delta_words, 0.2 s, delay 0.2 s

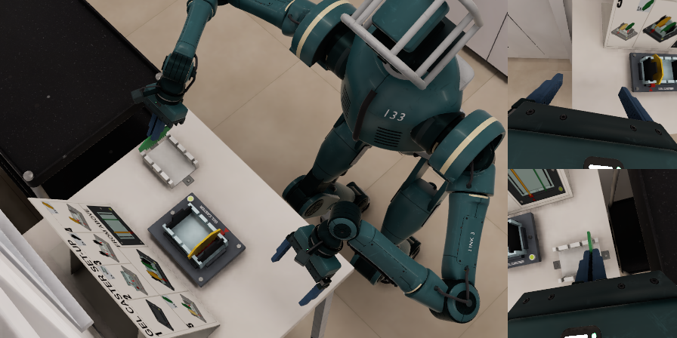R -298 1554 882, -38 86 -34, -68 -1 74, 4. L 32 1498 487, -50 81 -30, -51 1 86, 104. Base. Camera 1649, -3 89 45, 100 3 0

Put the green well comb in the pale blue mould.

R right 26 up 36 near 68 tipaway 0 close 4 L right 0
